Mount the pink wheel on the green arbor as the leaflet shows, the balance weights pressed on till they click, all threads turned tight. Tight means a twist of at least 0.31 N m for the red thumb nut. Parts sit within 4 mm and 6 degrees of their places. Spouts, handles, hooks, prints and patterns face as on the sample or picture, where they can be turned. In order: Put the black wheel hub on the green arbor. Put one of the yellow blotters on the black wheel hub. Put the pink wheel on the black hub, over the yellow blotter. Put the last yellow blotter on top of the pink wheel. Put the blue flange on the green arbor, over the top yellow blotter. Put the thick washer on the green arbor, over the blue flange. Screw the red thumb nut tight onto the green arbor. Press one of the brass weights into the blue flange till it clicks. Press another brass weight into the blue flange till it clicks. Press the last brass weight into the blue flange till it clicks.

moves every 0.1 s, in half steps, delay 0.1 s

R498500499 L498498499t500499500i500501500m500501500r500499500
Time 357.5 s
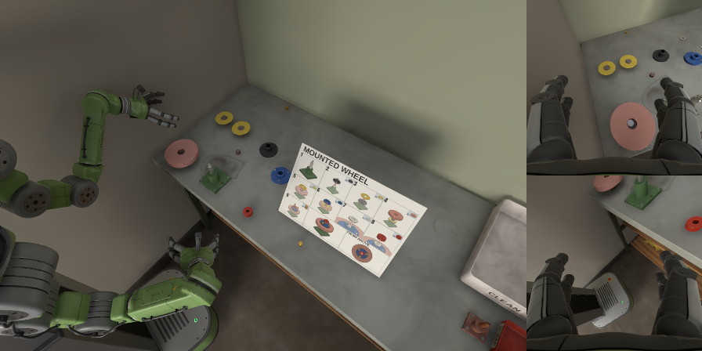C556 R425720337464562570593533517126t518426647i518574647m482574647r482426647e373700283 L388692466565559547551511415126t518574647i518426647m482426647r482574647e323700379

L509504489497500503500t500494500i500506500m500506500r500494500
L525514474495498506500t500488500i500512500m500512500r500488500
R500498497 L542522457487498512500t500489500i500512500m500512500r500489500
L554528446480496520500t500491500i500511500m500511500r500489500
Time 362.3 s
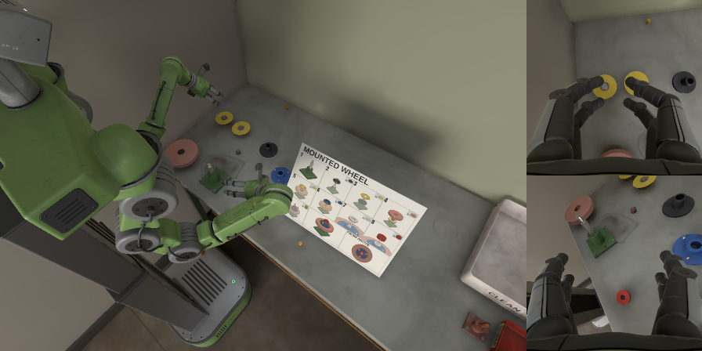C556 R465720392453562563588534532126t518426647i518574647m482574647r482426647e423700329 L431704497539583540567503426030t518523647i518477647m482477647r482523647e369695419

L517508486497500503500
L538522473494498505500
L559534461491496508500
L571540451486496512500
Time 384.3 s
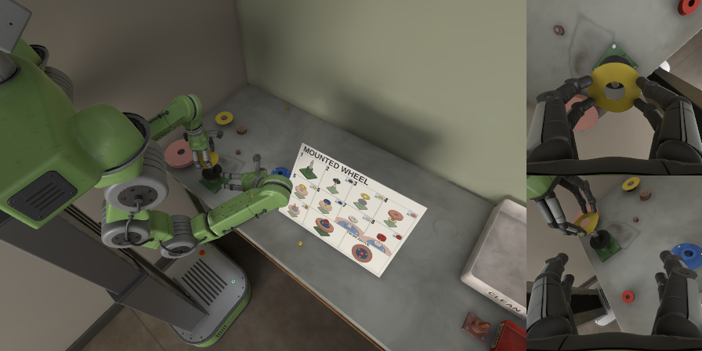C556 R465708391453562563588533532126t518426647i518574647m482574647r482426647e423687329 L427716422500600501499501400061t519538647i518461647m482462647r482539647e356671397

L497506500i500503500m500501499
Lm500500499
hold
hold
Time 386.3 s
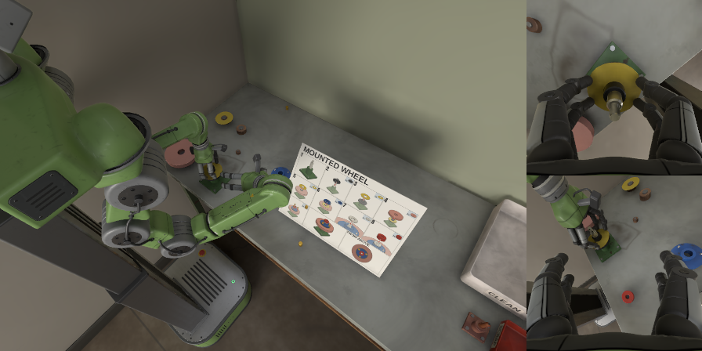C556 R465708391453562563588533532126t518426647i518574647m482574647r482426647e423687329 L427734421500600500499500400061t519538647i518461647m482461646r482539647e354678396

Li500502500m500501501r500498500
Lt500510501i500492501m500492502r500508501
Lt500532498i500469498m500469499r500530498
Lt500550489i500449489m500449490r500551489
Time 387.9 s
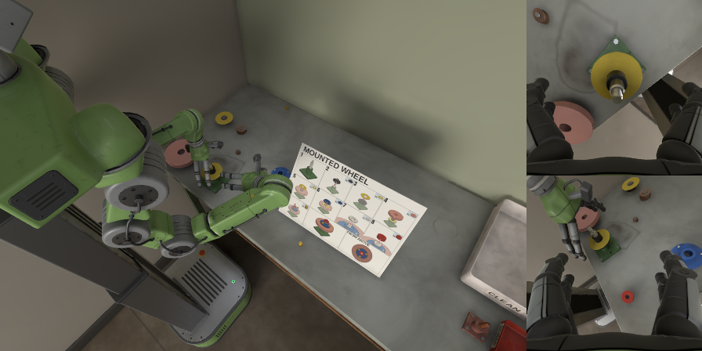C556 R465708391453562563588534532126t518426647i518574647m482574647r482426647e423687329 L422730422501600502506502400126t518595632i518407634m482405633r482592635e350677394

L439492512506462498500t500499500i500503502m500502501r500497502e454496477
L448496513507462499500t500496502i500508505m500507504r500491505e459498477
L455498515507462499500t500499501i500500501m500501500r500499500e466502479
L460498518507462496500i500498499m500499500
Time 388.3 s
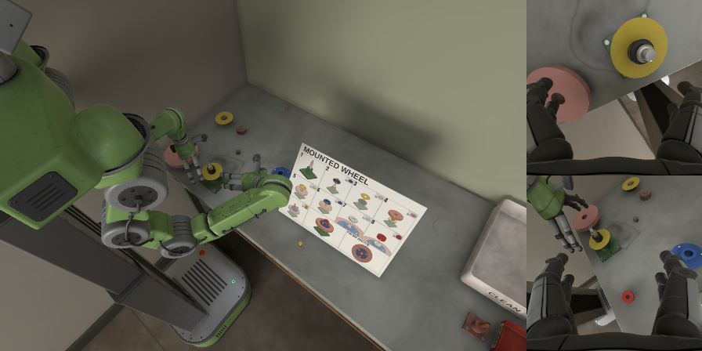C556 R465708391453562563589533532126t518426647i518574647m482574647r482426647e423687329 L409728426502600506534505406126t518591635i518412637m482410636r482589637e339675389

L462498520506464495500
L466496522506464495500r500502499
L468496525507462496500
L471496528506462495500
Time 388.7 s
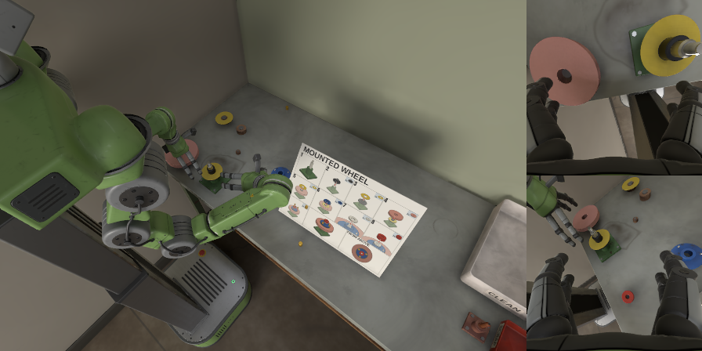C556 R465708391453562563589533532126t518426647i518574647m482574647r482426647e423688329 L401727430503599511558508419126t518591636i518410636m482409636r482590636e334675384

L474498531508462493500
L475498532508462493500
L477498535506464492500
L477496541506464492500
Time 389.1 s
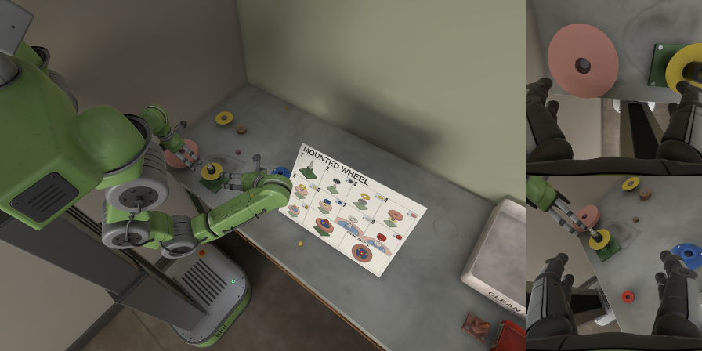C556 R465708391453562563589533532126t518426647i518574647m482574647r482426647e423688329 L396727437503599517579508440126t518591636i518410636m482409636r482590636e333674380

L477498544506464492500
L476504549506464492500
L476512552506464492500
L481524543506468492500
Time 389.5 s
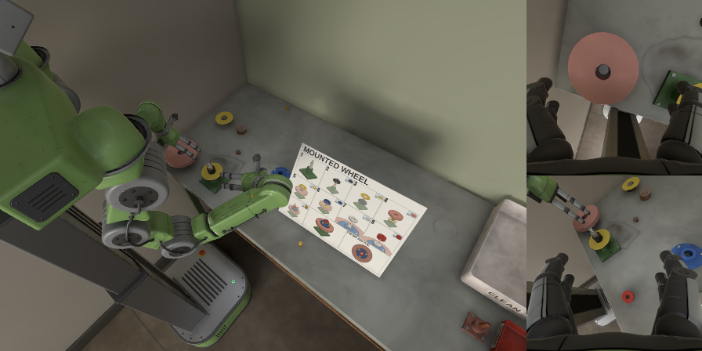C556 R465708391453562563589533532126t518426647i518574647m482574647r482426647e423688329 L391727447504598522593504463126t518591636i518410636m482409636r482590636e336675377

L487532527505476493500
L492530512505488496500
L497522503502496499500
L499512498
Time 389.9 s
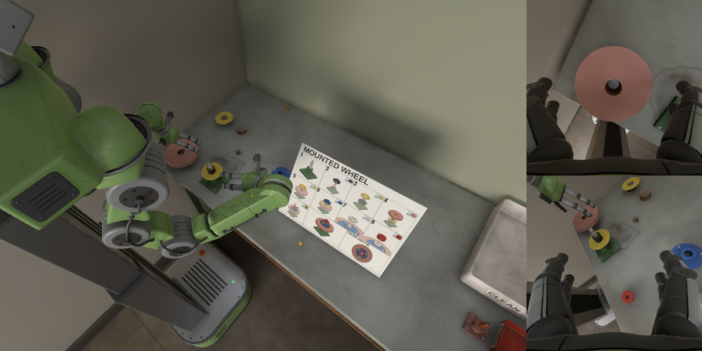C556 R465708391453562563589533532126t518426647i518574647m482574647r482426647e423688329 L388733453505597525598500481126t518591636i518410636m482409636r482590636e338677376

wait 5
L500500500
hold
hold
hold
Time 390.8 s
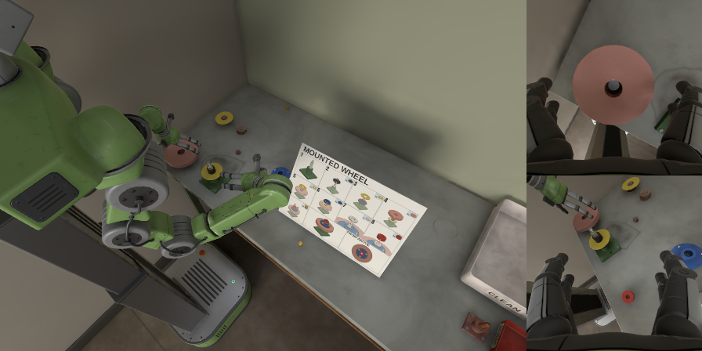C556 R465708391453562563589533532126t518426647i518574647m482574647r482426647e423688329 L388735453505597525598500481126t518591636i518410636m482409636r482590636e338677376

L499514498
Re500498500 L499530498e497520497
L499540498
L500540500
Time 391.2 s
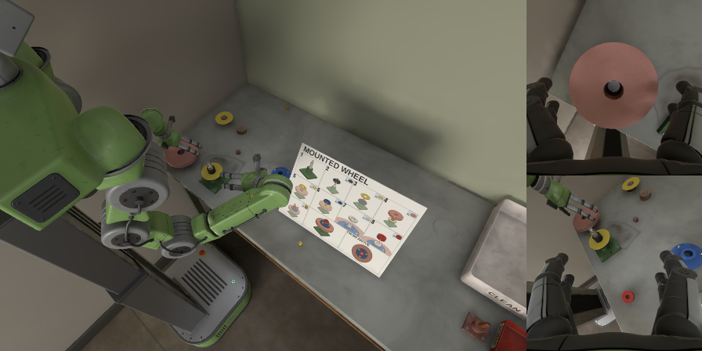C556 R465708391453562563588533532126t518426647i518574647m482574647r482426647e423688329 L388739453505597525598500481126t518591636i518410636m482409636r482590636e338679376

R500498500 L500530500
L499520498
L500510500502500499500
hold
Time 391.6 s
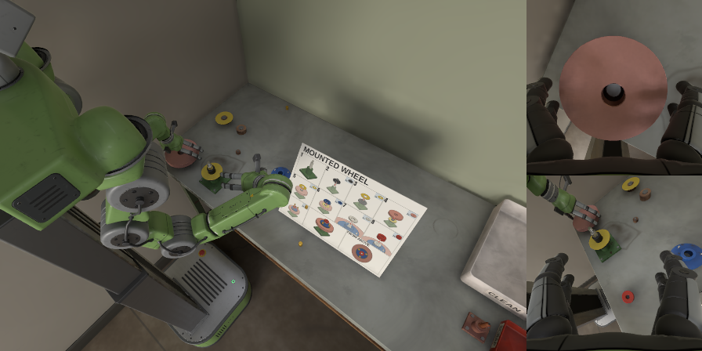C556 R465708391453562563588533532126t518426647i518574647m482574647r482426647e423688329 L388745453505597525598500481126t518591636i518410636m482409636r482590636e338681376

hold
L499498498
Lt500497502i500502502m500505503r500497502
Lt500491506i500508506m500511507r500491506
Lt500488508i500512508m500514509r500488508
Lt500489507i500513508m500512507r500489507
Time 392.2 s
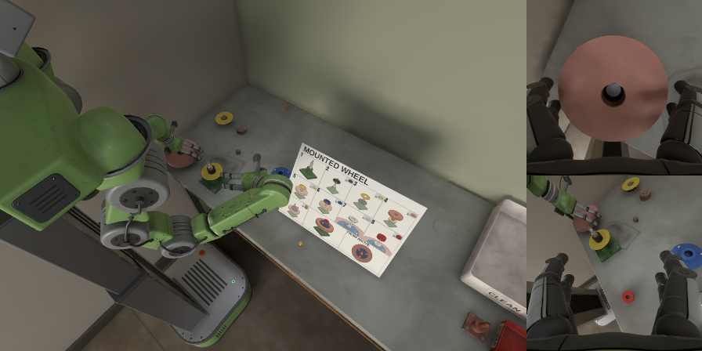C556 R465708391453562563589533532126t518426647i518574647m482574647r482426647e423688329 L388745453505596526598500481126t518587638i518412638m482413639r482587638e338681376

Lt500491506i500512506m500500499r500489506
Lt500501499i500501500m500503501r500499500
Lt500489503i500522507m500525508r500479507
Lt500473506i500547508m500551509r500455508
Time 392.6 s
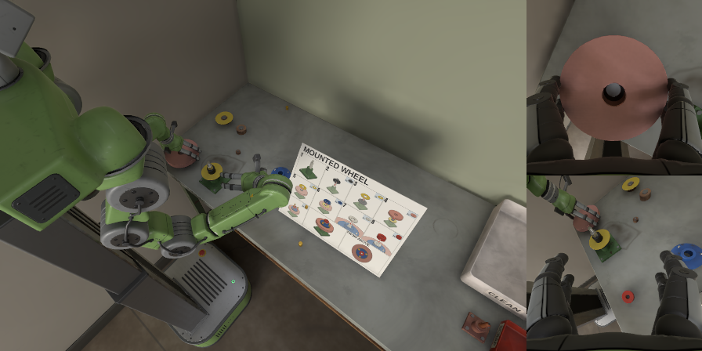C556 R465708391453562563589533532126t518426647i518574647m482574647r482426647e423688329 L388745453505596526598500481126t518579644i518420643m482419642r482579644e338681376

Lt500460506i500564504m500566504r500437504
Lm500563504r500437504
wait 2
Li500561504r500439504
L500498500t499467507i500553506m500555506r500446506
L499478498500502500500t499475506i500541507m500542507r500458507
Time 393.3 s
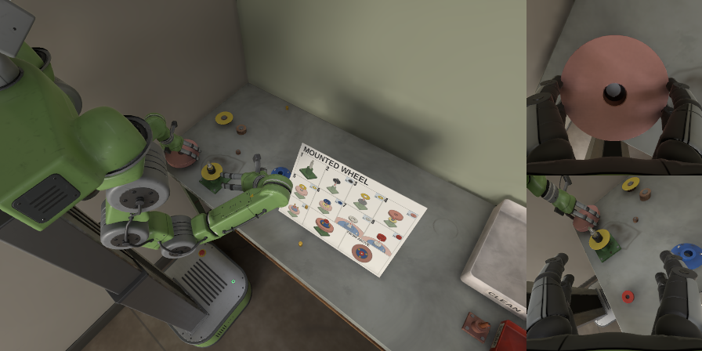C556 R465708391453562563588533532126t518426647i518574647m482574647r482426647e423688329 L388745453505596526598500481126t519578643i518423644m482424644r482577644e338681376

L502452499500504500500t499482506i500530508m500531508r500469508
L511420491500512500500i500529508r500470508
Re500498500 L521398482499520498500m500531508e499492508
L534398468497528500500t499469507i500546507m500548507r500452507e497494515
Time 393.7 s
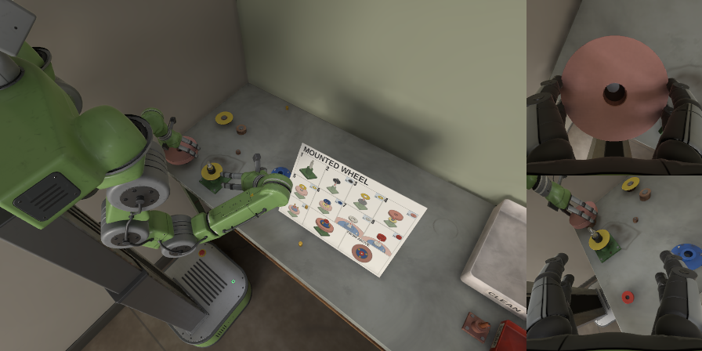C556 R465708392453562563588533532126t518426647i518574647m482574647r482426647e423688329 L389736453506597525597500477126t519579644i518423644m482423644r482578644e337679376

L545412461498532501500t499461506i500559504m500561504r500440504e498496525
L556434455500536500500t499460506i500561504m500562504r500438504e496498530
L563450451500536500500m500563504e499498533
L568464444499536498500t499466507i500554506m500556506r500446506e503496534
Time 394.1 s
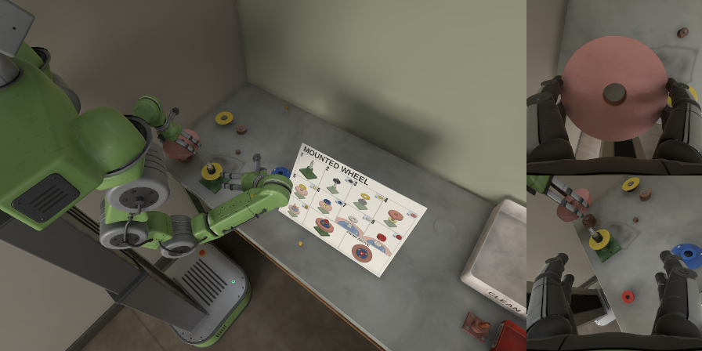C556 R465708391453562563588533532126t518426647i518574647m482574647r482426647e423687329 L398719445511597523589501455126t519577644i518423644m482424644r482577644e336678380

L570474440499536498500t499470507i500548507m500550507r500451507e507498533
L571480439500534497500t499473506i500542507m500544507r500457507
L571480439500530497500t499476506i500538507m500540508r500461508
L564484445500524497500t499478506i501535507m501537508r500464508
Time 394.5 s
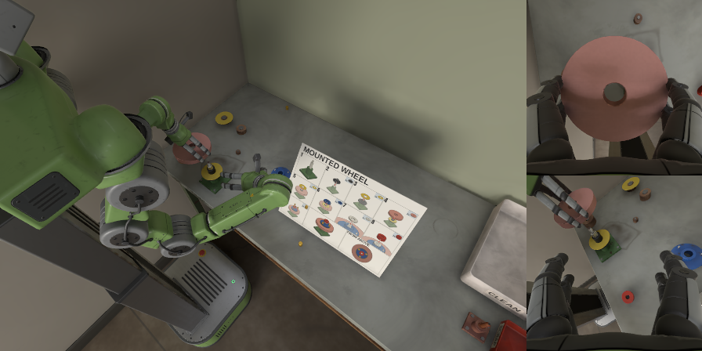C556 R465708392453562563588533532126t518426647i518574647m482574647r482426647e423687329 L413714433516597520575501434126t519578644i518423644m482423644r482577644e337678388

L556488452500518497500t499473506i501541507m501544507r501457507
L541498465499512498500t499463506i501554505m501557505r501444505
L524508476499508498500t499461506i501558504m501560504r501440504
L511512488t499460506i501559504m501562504r501439504
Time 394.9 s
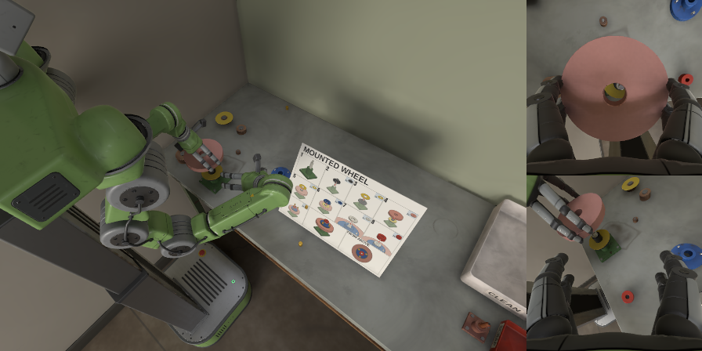C556 R465708391453562563588533532126t518426647i518574647m482574647r482426647e423687329 L425713423519597517565501424126t519578644i518423644m482424644r482577644e343678392

L502510496t499466507i501551506m501554506r501447506
L499502498t499471507i501544507m501547507r501454507
L497500497t499474506i501539507m501541507r501460507
Lt499477506i501534507m501537508r501464508
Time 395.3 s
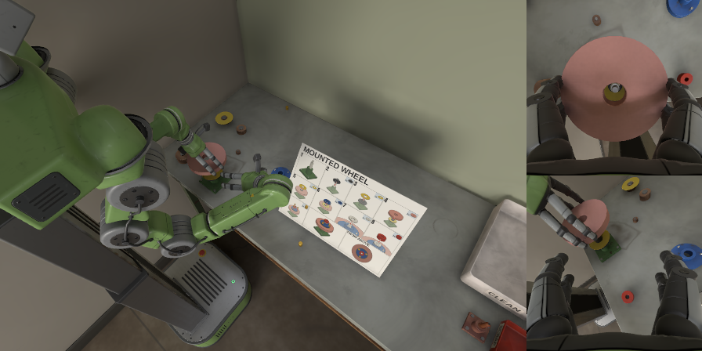C556 R465708391453562563588533532126t518426647i518574647m482574647r482426647e423687329 L426716422520597517564500423126t519578644i518423644m482424644r482577644e343679393

Lt499479506i501531507m501534508r501466508
Lt499474506i501537507m501541508r501460508
Lt499463507i501554506m501557506r501443506
Lt499459507i501559504m501562504r501438504
L499500498i501559504m501562504r501438504
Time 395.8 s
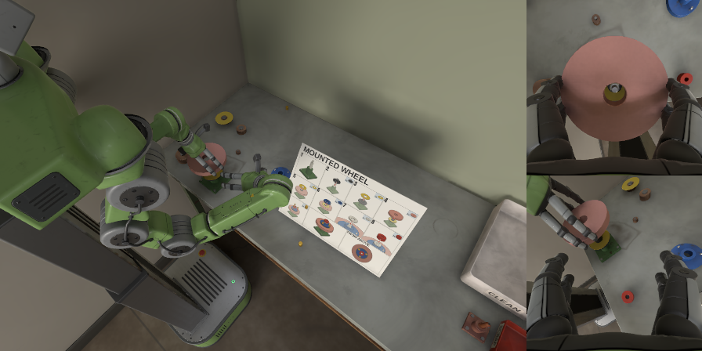C556 R465708391453562563588533532126t518426647i518574647m482574647r482426647e423687329 L426717421520597517564500423126t519578644i518423644m482424644r482577644e343679393

L499506498i501559504m501562504r501438504
L499518498t499465507i501551506m501555506r501446506
L499528498t499469507i501545507m501548507r501452507
L497534497t499472506i501540507m501544507r501457507
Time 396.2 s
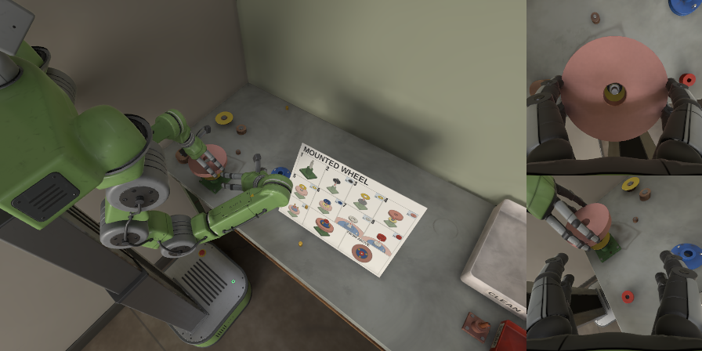C556 R465708391453562563588533532126t518426647i518574647m482574647r482426647e423687329 L427720421520597517564500423126t519578644i518423644m482424644r482577644e342680393

L496534498t499467507i501546507m501550507r501451507
L496536498t499462506i501554505m501557505r501443505
L499536498t499461507i501556505m501559505r501441505
L499530498i501556505m501560505r501441505
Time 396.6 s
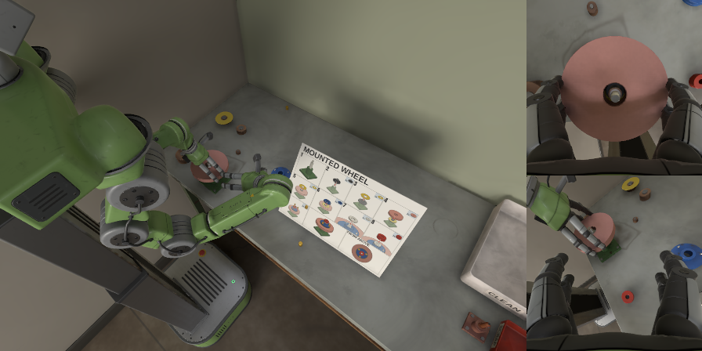C556 R465708391453562563588533532126t518426647i518574647m482574647r482426647e423687329 L426729421520597517564500423126t519578644i518423644m482424644r482577644e341682392

L497524500502502499500t499466506i501548506m501552506r501449506
L497516500t499470507i501542507m501546507r501454507
L499508498t499473506i501537507m501541507r501459507
Lt499464507i501550506m501555506r501446506
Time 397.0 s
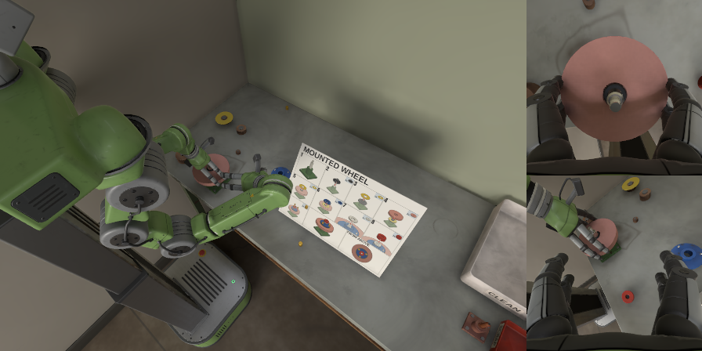C556 R465708391453562563588533532126t518426647i518574647m482574647r482426647e423687329 L426735421520596517563500423126t519578644i518423644m482423644r482577644e340683392

Lt499461506i501554505m501558505r501442505
Lt499464507i501551506m501555506r501446506
Lt499469507i501544507m501548507r501452507
L500502500t499478506i501531507m501534508r501466508
Lt500493503i500510504m500511504r500489504
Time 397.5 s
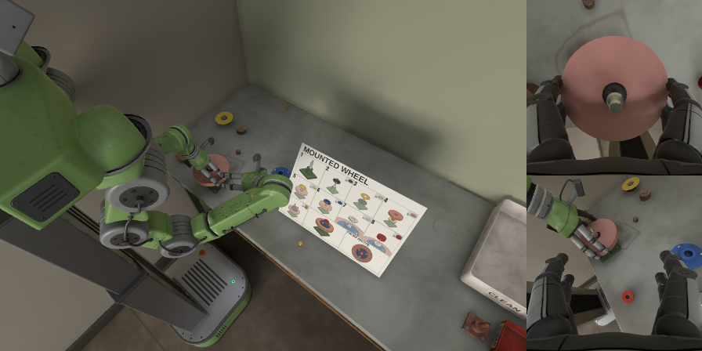C556 R465708391453562563588533532126t518426647i518574647m482574647r482426647e423687329 L426735421521596517563500423126t519578644i518423644m482424644r482577644e339683392

Lt500501500i500499500m500500501r500500501
Li500499499m500499500r500501500
Lt500501500i500499499r500500501
Lt500501500i500499499m500500501r500500501
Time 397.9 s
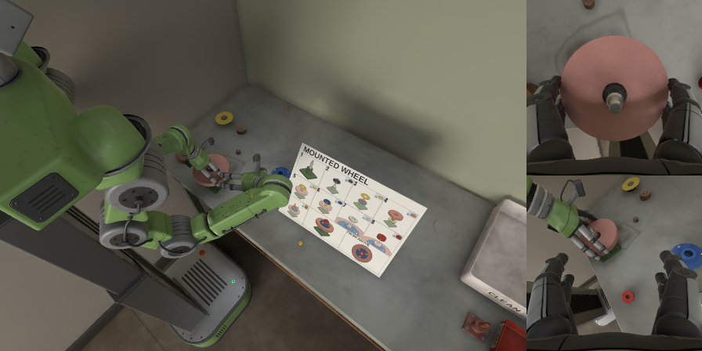C556 R465708391453562563589533532126t518426647i518574647m482574647r482426647e423687329 L427735421521596517563500423126t519580643i518420643m482420643r482580643e339683392

Lt500505497i500495496m500496498r500504498
L497500500t500507495i500487491m500492495r500507495
Lt500508494i500485491m500489492r500510492
Li500490494m500494495r500506495
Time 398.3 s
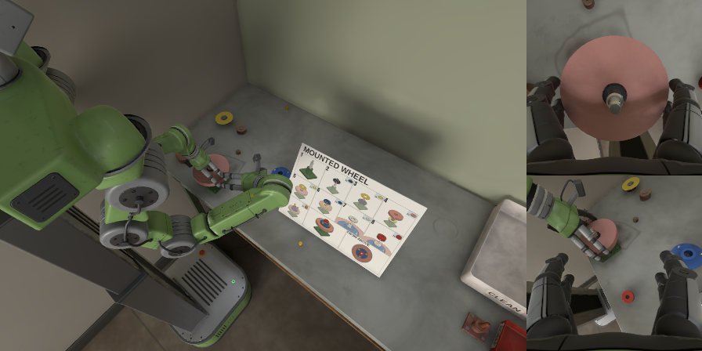C556 R465708391453562563588533532126t518426647i518574647m482574647r482426647e423687329 L427735421521596517563500423126t519585640i518415639m482416641r482584641e339683392

Lt500502498i500497498m500498498r500502498
Li500502501m500501500
Lt500499500i500504502
Li500504503
hold
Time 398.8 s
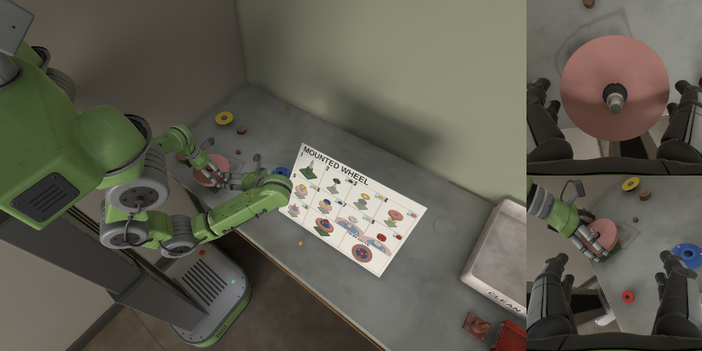C556 R465708391453562563588533532126t518426647i518574647m482574647r482426647e423687329 L426735421521596517563500423126t519589636i518408635m482411637r482590637e339683392

hold
L501476504t500496503i500505503m500505504r500494504
L503456513498498501500t500491507i500510507m500511508r500488508
L512454535497498503500t500490507i500513508m500512508r500488508
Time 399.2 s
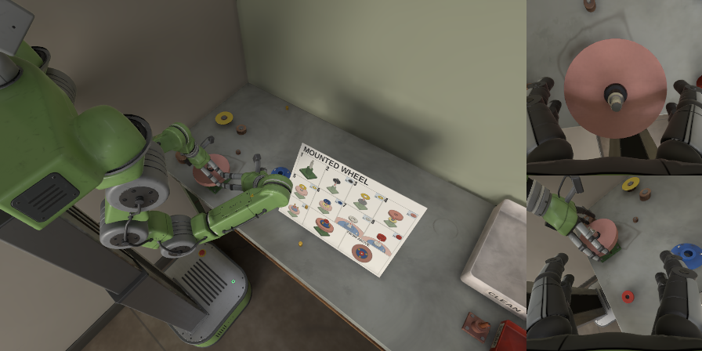C556 R465708391453562563588533532126t518426647i518574647m482574647r482426647e423687329 L427732422521596517563500423126t519587638i518412638m482413639r482587639e340683392

L520464560497498503500t500490506i500512507m500513506r500488506
L529476583495496504500t500491504i500512505m500514504r500488504
L534492598495496507500t500493502i500511502m500512502r500489502
L532502605495494507500t500494501i500511501m500511501r500490501
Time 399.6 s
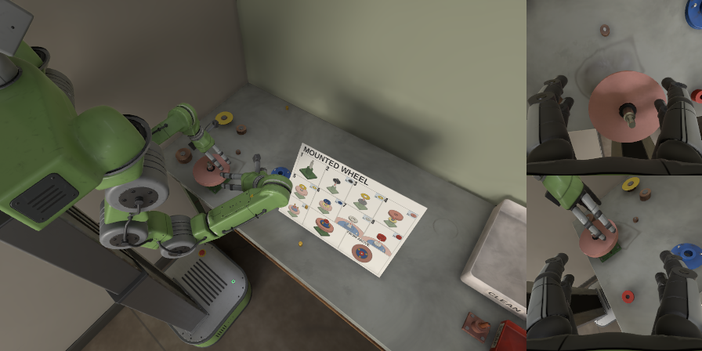C556 R465708391454562563589533532126t518426647i518574647m482574647r482426647e423687329 L432725436518597514565499424126t519574646i518427646m482430646r482571646e350682394

L530508606494494505500t500495500i500512500m500512500r500488500
L522512605494494505500t500494500i500511500m500511500r500488500e572496562
Re501502502 L515512606494492508500t500491500i500511500m500511500r500489500e569492568
L508512607494492508500t500490500i500511500m500511500r500488500
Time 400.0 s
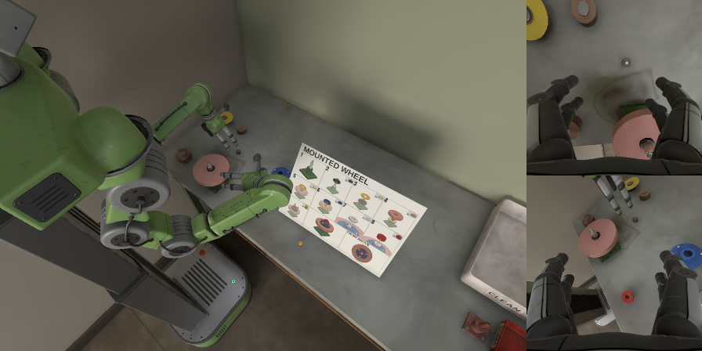C556 R465708391454562563589533532126t518426647i518574647m482574647r482426647e423687329 L437728459512599509568499427107t519566647i518442647m482444647r482557647e367680406

L500510608494492508500t500490500i500511500m500511500r500488500
L492512607495494507500t500491500i500504500m500504500r500495500
L485512605495494507500t500491500i500505500m500504500r500496500
L480512602497494505500t500491500i500504500
